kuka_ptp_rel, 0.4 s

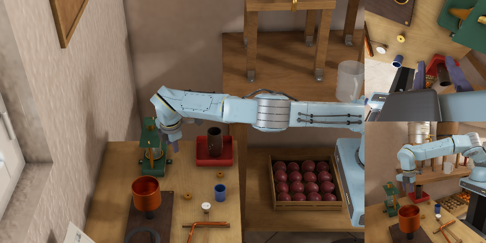R joints -23 72 -62 59 27 95 -90, 721 -7 158, -6 -4 -100, 57 -82 0, 37. Torso joints 582. Camera 544 1181 1224, 10 -78 -62, -100 -7 -6

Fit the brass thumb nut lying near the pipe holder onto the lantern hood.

PTP_REL {A1 -9.26, A2 4.51, A3 1.66, A4 7.02, A5 -1.89, A6 -7.28, A7 -8.08}
